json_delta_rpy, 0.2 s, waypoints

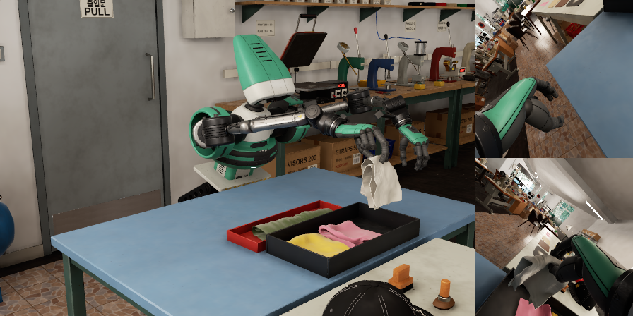R 848 -223 203, 59 1 -81, 80 13 58, 1, tips 15 43 122, 23 59 124, 6 58 124, -10 43 56, -22 42 51. L 682 219 85, 0 -1 -100, -99 12 0, 42, tips 15 -18 125, 24 -75 126, 6 -76 126, -10 -40 66, -21 -39 60. Base. Camera 1668 -1438 555, -73 64 -23, 66 75 -1

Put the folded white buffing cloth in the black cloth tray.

{"right": {"position": {"x": 50.8, "y": -17.9, "z": -15.0}, "rotation": {"roll": 4.4, "pitch": -7.4, "yaw": -5.1}, "grip": 0.00, "thumb": {"thumb_x": 1.9, "thumb_y": 6.6, "thumb_z": -2.2}, "index": {"index_x": -0.6, "index_y": -4.8, "index_z": -1.4}, "middle": {"middle_x": -0.3, "middle_y": -4.5, "middle_z": -2.0}, "ring": {"ring_x": -0.3, "ring_y": -0.4, "ring_z": 0.2}, "little": {"little_x": 0.4, "little_y": 0.0, "little_z": 0.0}}, "left": {"position": {"x": 0.5, "y": -0.4, "z": 0.5}, "rotation": {"roll": -0.2, "pitch": -0.1, "yaw": -0.4}, "thumb": {"thumb_x": 0.0, "thumb_y": 0.3, "thumb_z": -0.1}, "index": {"index_x": 0.0, "index_y": -0.1, "index_z": 0.0}, "middle": {"middle_x": 0.0, "middle_y": -0.1, "middle_z": 0.0}, "ring": {"ring_x": 0.0, "ring_y": -0.1, "ring_z": 0.0}, "little": {"little_x": 0.3, "little_y": 0.1, "little_z": 0.1}}, "base": {"forward": 0.0, "left": -0.9, "turn_left": 0.0}}
